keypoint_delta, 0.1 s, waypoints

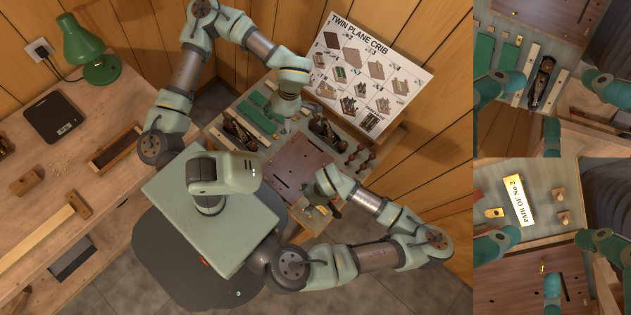R 266 1048 271, 0 100 0, -100 0 -2, 54, tips 0 -41 147, 28 16 147, -28 16 147. L 141 832 479, 0 100 0, 14 0 -99, 57, tips 0 39 147, 30 -18 147, -30 -18 147. Base. Camera 1153, 0 92 39, 100 0 0

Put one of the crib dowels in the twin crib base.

R499503499494500502505500499t500508500i498499500m502499500 L482526505491500506507500496t500501499i495503498m505503498 B500500500
